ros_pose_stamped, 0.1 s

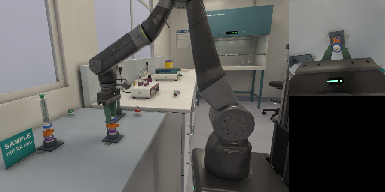R 504 -69 96, 0 0 -100, 14 99 0, 31. Camera 214 603 355, 20 -95 -23, -98 -20 -4
pose: {position: {x: 0.5037, y: -0.0687, z: 0.0958}, orientation: {x: 0.073, y: 0.997, z: -0.002, w: 0.002}}
gripper: {position: 0.0314}

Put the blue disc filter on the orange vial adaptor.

pose: {position: {x: 0.5024, y: -0.0689, z: 0.0933}, orientation: {x: 0.312, y: 0.950, z: 0.000, w: 0.000}}
gripper: {position: 0.0001}
